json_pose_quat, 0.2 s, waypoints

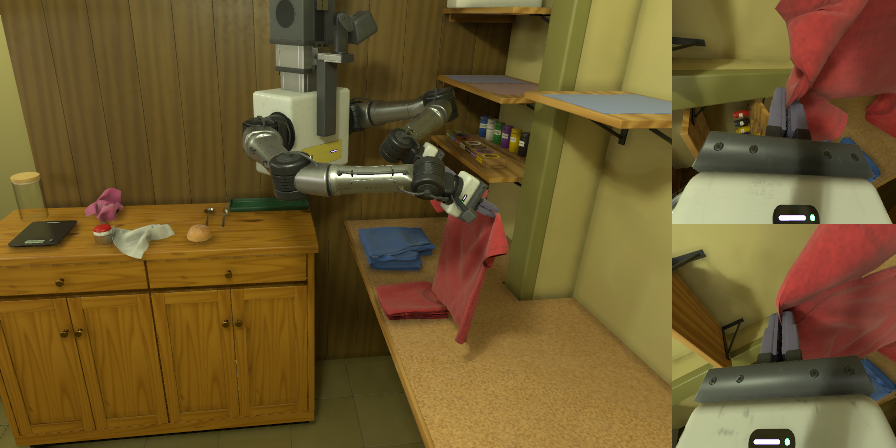R 770 -185 483, 59 67 -46, -30 -34 -89, 3. L 574 -10 483, 71 54 -46, -33 -32 -89, 3. Base. Camera 1181 -1232 891, -59 71 -39, 76 65 2
{"right": {"position": [0.770, -0.185, 0.483], "rotation": [0.489, -0.798, 0.301, -0.182], "gripper": 0.003}, "left": {"position": [0.574, -0.010, 0.483], "rotation": [0.461, -0.775, 0.356, -0.244], "gripper": 0.003}, "base": [0.000, 0.000, 0.000]}

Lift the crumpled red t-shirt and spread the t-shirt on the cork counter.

{"right": {"position": [0.787, -0.172, 0.480], "rotation": [0.482, -0.804, 0.300, -0.177], "gripper": 0.002}, "left": {"position": [0.591, 0.005, 0.479], "rotation": [0.451, -0.776, 0.363, -0.248], "gripper": 0.005}, "base": [0.000, 0.000, 0.001]}
